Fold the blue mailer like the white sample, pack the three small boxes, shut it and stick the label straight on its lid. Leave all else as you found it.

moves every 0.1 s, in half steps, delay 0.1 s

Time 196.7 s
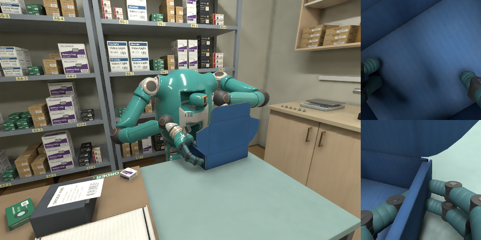C517 R516590401563550441430503428009t500488643i512516646m488512644e414585461 L541592423498596471401503515091t500555645i512446646m488446646e604544481

R497540495488498494500t500496500i500504500m500504500 Lm500503502
R495540493t500490501i500507500m500509501
Rt500489502m500509502
Rt500489502i500503500 Lt500498501m500502501
Rt500492502
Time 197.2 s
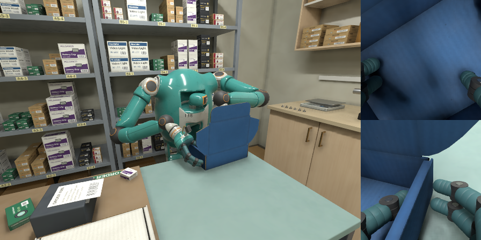C517 R517590401564551442431504428026t500478644i512523646m488520645e414584460 L541592423499596471401503515091t500555646i512446646m488447647e604544481

Rt500494501
Rt500497501
R495536493487500495500 Lm500501501
R497526492493500500500t500501500 Lt500498500
R498512494500498507500t500503500
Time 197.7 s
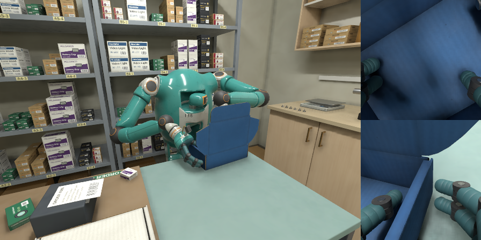C517 R516590401564551442431503428037t500470646i512524646m488523646e414584460 L542592423499596471401503515091t500555646i512446646m488447647e604544481

R499496496504498512500t500504500
R500482497507500513500t500504500 Lt500499500
R502484499505500507500 Lm500501500
Rt500502499
hold
